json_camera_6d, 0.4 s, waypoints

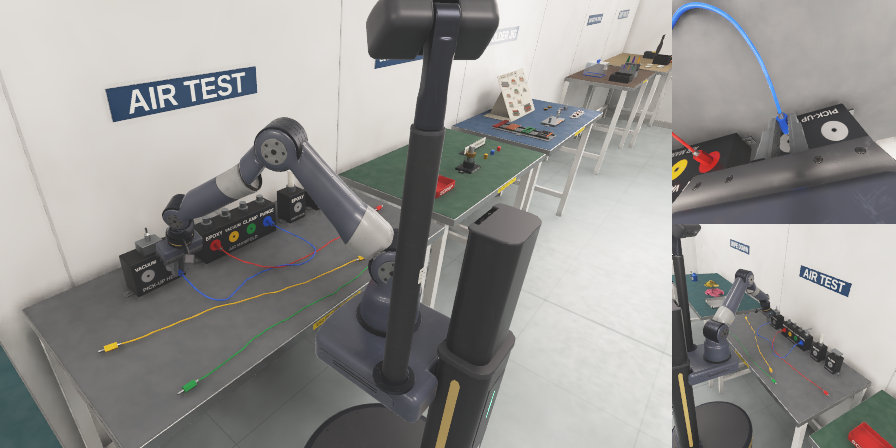R -441 129 1217, -25 71 65, -67 35 -65, 14. Base. Camera 800, 3 -86 -50
{"arm": {"position": [-0.441, 0.129, 1.217], "rotation": [0.695, 0.603, -0.391, -0.673, 0.355, -0.649], "gripper": 0.014}, "base": [0.000, 0.000, 0.000]}

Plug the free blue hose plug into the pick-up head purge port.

{"arm": {"position": [-0.449, 0.123, 1.228], "rotation": [0.689, 0.610, -0.391, -0.679, 0.353, -0.644], "gripper": 0.000}, "base": [0.000, 0.000, 0.000]}
